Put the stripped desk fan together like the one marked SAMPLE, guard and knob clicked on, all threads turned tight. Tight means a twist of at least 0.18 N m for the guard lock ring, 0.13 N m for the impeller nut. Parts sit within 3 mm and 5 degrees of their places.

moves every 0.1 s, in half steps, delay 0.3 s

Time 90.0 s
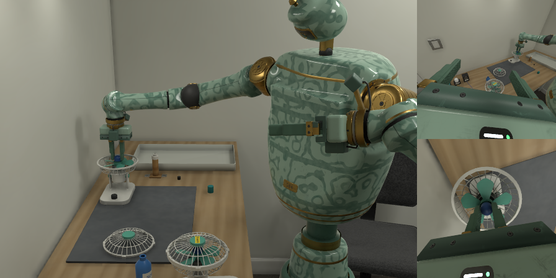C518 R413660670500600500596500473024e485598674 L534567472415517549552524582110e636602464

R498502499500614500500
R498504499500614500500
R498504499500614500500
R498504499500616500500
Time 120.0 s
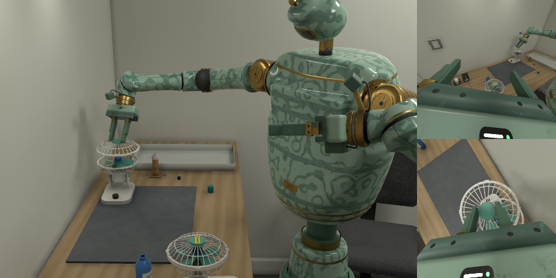C518 R415636661481586453407500536038e497586693 L534567472415517549552524582110e636602464

R495512513
R499508504
R502502501500502500500
hold
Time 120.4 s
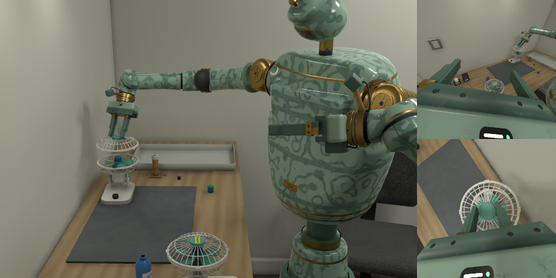C518 R413638669480586453408499539038e496588691 L534567472415517549552524582110e636601464

hold
R500500500
hold
hold
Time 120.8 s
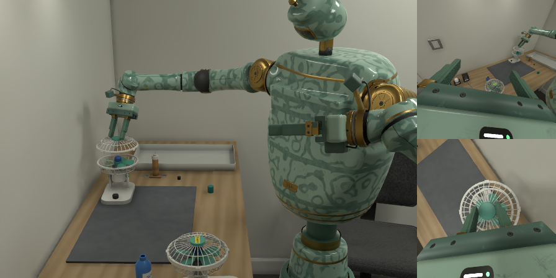C518 R413638669479586453408499540038e496588692 L534567472415517549552524582110e636601464

hold
R497512501
R495528502499500497500
R495544502
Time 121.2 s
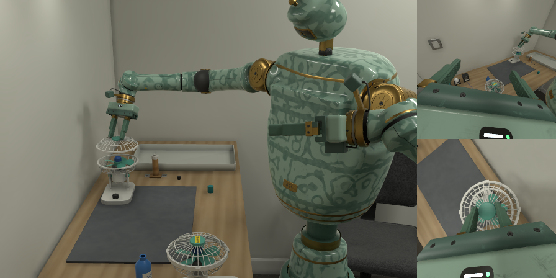C518 R413639669479586453408499539038e496588692 L534567472415517549552524582110e636601464

R497552501
R499544502
R501530503
R500520500
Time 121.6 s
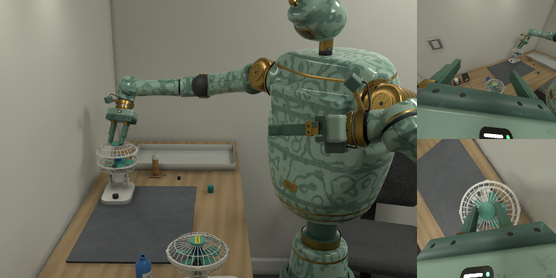C518 R412647669481586453408501539038e494593688 L533567472415517549552524582110e636601464

R500516500
R500512500
R502508501
R502506501
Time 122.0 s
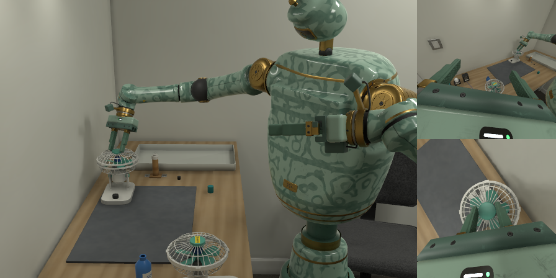C518 R412653670480586453408501539038e494596686 L533567472415517549552524582110e636601464

hold
hold
R499512502
R499520502
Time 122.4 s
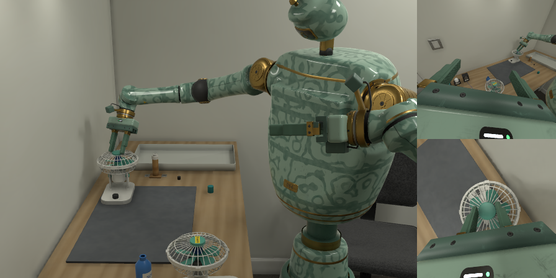C518 R412653669480586453408500539038e494596686 L534567472415517549552524582110e636601464

R499526502
R499534502
hold
hold
R497522501
